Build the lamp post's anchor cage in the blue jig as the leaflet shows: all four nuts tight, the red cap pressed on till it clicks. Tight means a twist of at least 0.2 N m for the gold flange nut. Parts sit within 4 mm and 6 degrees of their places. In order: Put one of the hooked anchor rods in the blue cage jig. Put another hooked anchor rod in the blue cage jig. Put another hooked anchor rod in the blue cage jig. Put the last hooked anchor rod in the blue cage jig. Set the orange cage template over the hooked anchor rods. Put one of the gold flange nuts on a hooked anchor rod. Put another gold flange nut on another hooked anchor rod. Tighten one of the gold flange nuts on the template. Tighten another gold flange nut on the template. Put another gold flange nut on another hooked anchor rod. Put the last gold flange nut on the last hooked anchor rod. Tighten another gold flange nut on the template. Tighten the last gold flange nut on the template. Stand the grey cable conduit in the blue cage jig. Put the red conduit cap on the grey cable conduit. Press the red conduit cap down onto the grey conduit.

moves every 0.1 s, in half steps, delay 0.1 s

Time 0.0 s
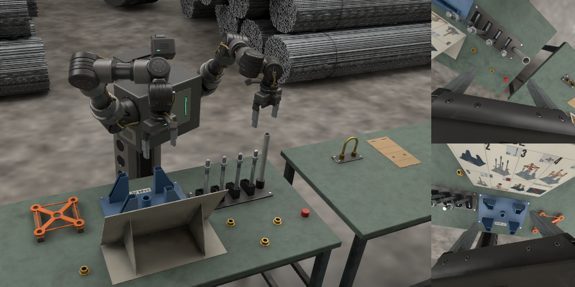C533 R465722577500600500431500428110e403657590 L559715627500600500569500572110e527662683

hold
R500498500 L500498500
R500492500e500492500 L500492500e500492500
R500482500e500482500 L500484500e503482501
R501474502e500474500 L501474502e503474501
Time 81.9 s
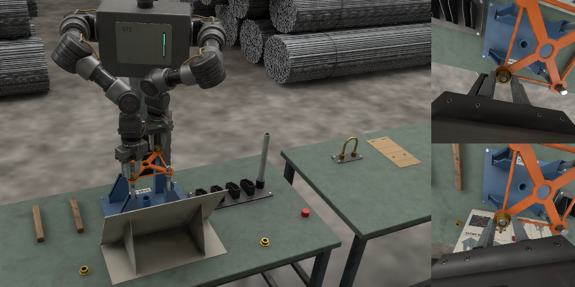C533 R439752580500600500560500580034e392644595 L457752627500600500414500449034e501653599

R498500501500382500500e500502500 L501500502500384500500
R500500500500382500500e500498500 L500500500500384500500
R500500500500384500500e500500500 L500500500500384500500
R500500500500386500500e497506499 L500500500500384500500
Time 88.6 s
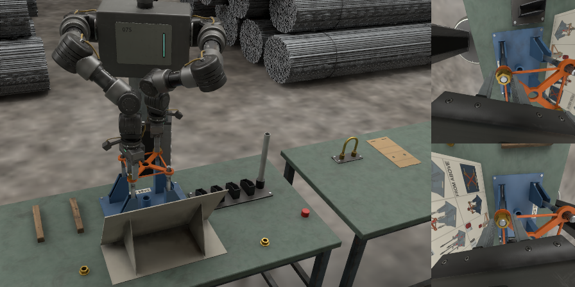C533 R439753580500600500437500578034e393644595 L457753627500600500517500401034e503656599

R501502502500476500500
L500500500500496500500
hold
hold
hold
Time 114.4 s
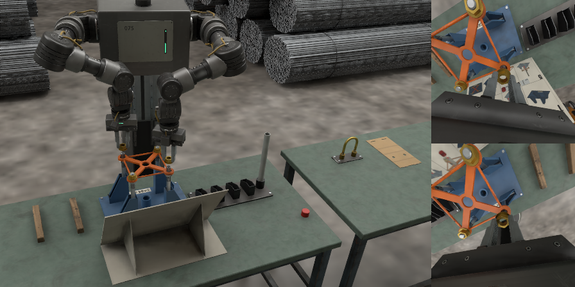C533 R426743612500600500401500486023e380641587 L471743594500600500597500477023e521650618

R502522506498480501500 L501514502500470500500
R502526506500484500500 L501520502500466500500
R501524504 L501522502498468501500
R501522502499498498500 L498522501500478500500
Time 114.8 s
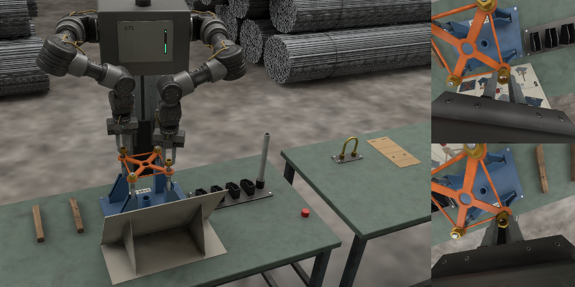C533 R426748613500600500403500476023e382644587 L471746594500600500600500499023e521653618

R500520500 L500518500
R498520501 L500518500
L499516498
L499512498
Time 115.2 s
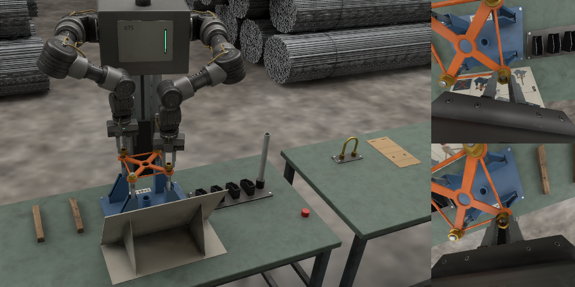C533 R426749612500600499403500475023e382647587 L471750595500600500600500505023e521657618

hold
hold
R498498501
R498482501
R500466500
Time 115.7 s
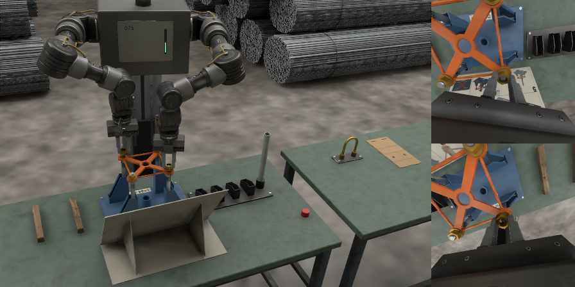C533 R426749613500600499403500475023e382647587 L471751594500600500600500505023e520658618

R501460502
R502474499
hold
hold
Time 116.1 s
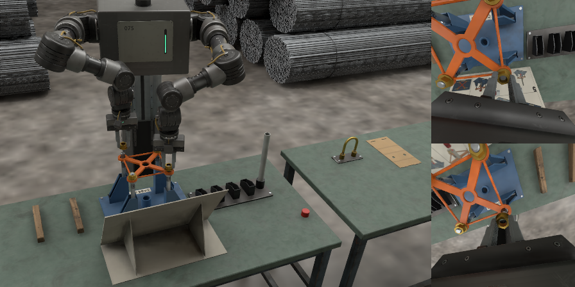C533 R426742613500600499403500475023e381641587 L471751594500600500600500505023e520658618

R500500500
R500502500
R498514501
R496528501e511518500
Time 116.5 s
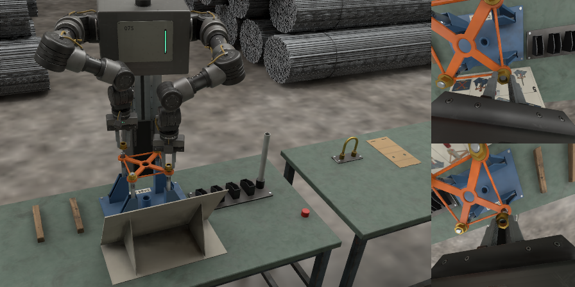C533 R426743613500600500403500475023e381641587 L471751594500600500600500505023e520658618

R496532501e508520499
R500528500e504524499 Le501496502
R500524500
R500520500
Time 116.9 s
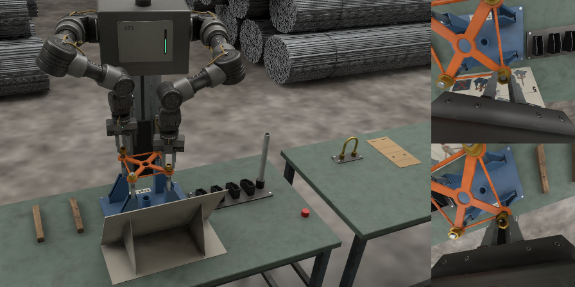C533 R425749613500600500403500475023e382646587 L471751594500600500600500505023e520657618

R501514502500500500500
hold
hold
R500500500500500500512
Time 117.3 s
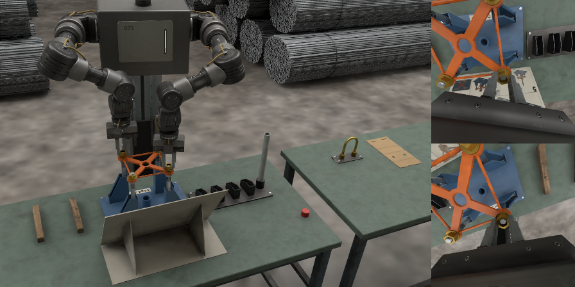C533 R425752613500600499403500475023e382648587 L471751594500600500600500505023e520657618

hold
hold
hold
hold
